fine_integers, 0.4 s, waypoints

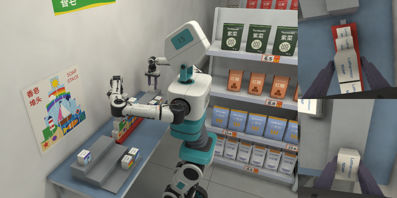R 508 -505 129, 0 0 -100, 100 -2 0, 46. L 505 79 186, 0 0 -100, 100 -2 0, 66. Base. Camera -263 1269 1059, 37 -80 -48, -91 -41 -2
50807,-50452,12947,22419,21971,-26,4555,50472,7898,18571,22446,21969,5,6555,0,0,0

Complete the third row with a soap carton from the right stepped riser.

50777,-47534,16949,22420,21983,-33,3955,50107,8297,22336,22430,21975,2,6555,-2,1,-2
